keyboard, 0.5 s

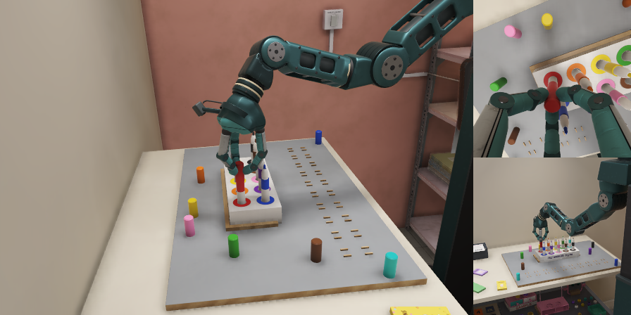R -15 352 728, -10 99 3, 71 5 70, 13, tips 0 -14 151, 13 7 151, -14 8 151. Camera 498, -2 41 91, 100 6 0

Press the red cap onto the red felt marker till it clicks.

> r21 x1
